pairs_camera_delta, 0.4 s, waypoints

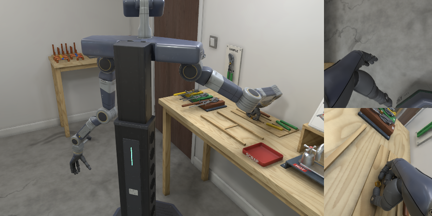R 538 67 1699, 0 91 41, -45 -37 82, 11, tips 17 29 107, 18 65 107, 6 43 74, -10 40 66, -22 39 59. L -505 398 1831, 42 89 16, 79 -27 -55, 96, tips 15 12 123, 21 -106 124, 4 -106 125, -13 -107 122, -28 -104 102. Base. Camera 1612, 0 -91 -41

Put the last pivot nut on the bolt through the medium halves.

R: position x=+0 y=+1 z=+0 rotation rx=-0.1 ry=+0.1 rz=+0.0 grip=-7 thumb thumb_x=+0 thumb_y=+5 thumb_z=+0 index index_x=+0 index_y=-4 index_z=+0 middle middle_x=+0 middle_y=+0 middle_z=+0 ring ring_x=+0 ring_y=+0 ring_z=+0 little little_x=+0 little_y=+0 little_z=+0 | L: position x=+0 y=+0 z=+0 | base forward=+0 left=+0 turn_left=+0.0
